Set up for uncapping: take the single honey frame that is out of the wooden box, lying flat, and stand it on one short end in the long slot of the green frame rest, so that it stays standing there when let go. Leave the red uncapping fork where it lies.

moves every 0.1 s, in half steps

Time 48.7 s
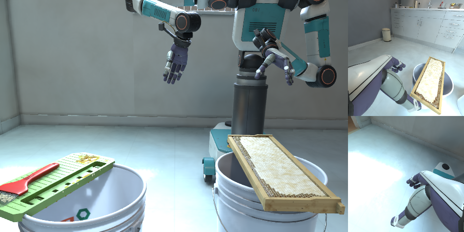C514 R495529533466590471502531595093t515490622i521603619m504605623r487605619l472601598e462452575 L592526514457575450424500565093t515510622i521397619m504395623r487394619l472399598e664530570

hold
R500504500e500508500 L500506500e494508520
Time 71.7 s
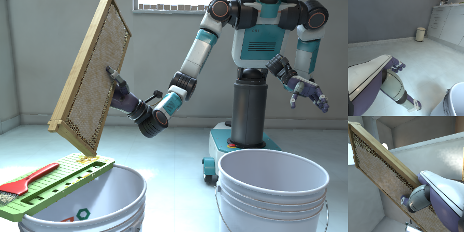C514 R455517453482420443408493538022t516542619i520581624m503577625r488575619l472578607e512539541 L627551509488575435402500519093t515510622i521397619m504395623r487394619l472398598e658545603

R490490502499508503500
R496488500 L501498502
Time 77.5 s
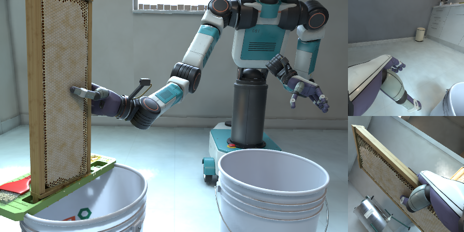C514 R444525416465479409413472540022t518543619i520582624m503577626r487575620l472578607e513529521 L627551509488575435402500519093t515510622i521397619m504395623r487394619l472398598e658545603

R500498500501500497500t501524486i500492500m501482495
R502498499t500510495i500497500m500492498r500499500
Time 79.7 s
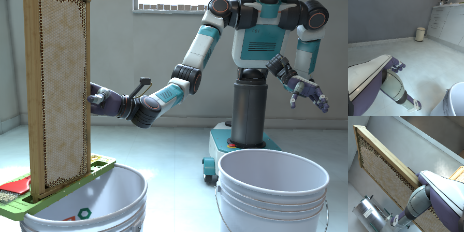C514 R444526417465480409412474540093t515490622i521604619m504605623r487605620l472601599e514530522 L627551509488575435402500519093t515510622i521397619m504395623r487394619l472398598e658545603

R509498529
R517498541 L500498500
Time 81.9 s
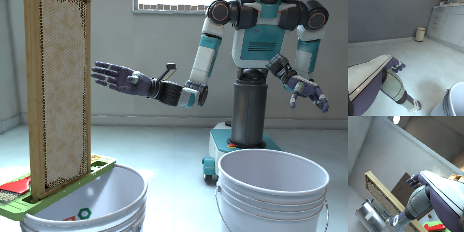C514 R460518453465480409412474540093t515490622i521604619m504605623r487605620l472601599e526550560 L627551509488575435402500519093t515510622i521397619m504395623r487394619l472398598e658545603

hold
hold
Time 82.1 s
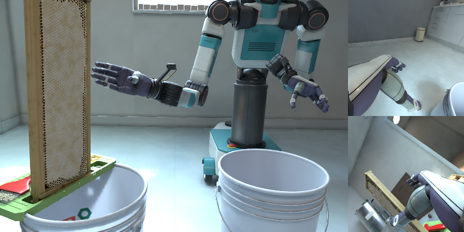C514 R461518453465480409412474540093t515490622i521604619m504605623r487605620l472601599e526550560 L627551509488575435402500519093t515510622i521397619m504395623r487394619l472398598e658545603

hold
R497498503
hold
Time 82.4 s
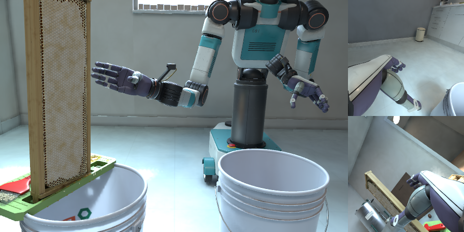C514 R461518453465480409412474540093t515490622i521604619m504605623r487605620l472601599e526550560 L627551509488575435402500519093t515510622i521397619m504395623r487394619l472398598e658545603

R498498501
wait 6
R499500503
hold
hold
R500498500
hold
R502498499 L503498501
done
